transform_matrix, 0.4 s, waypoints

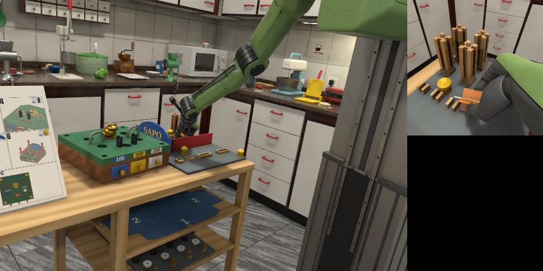R 165 -702 829, 27 -42 -87, -84 -54 -1, 2, tips 15 34 124, 16 58 125, 6 44 69, -10 40 60. Base. Camera 646 516 1225, -42 -86 -28, -91 41 12
matrix: 0.464 -0.843 0.273 0.165 -0.731 -0.538 -0.419 -0.702 0.500 -0.005 -0.866 0.829; gripper: 0.002; thumb: 0.015 0.034 0.124; index: 0.016 0.058 0.125; middle: 0.006 0.044 0.069; ring: -0.010 0.040 0.060
base: 0.000 0.000 0.000

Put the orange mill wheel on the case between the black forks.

matrix: 0.468 -0.843 0.267 0.165 -0.717 -0.538 -0.443 -0.703 0.517 0.016 -0.856 0.841; gripper: 0.000; thumb: 0.016 0.043 0.121; index: 0.018 0.049 0.122; middle: 0.006 0.044 0.066; ring: -0.010 0.041 0.057
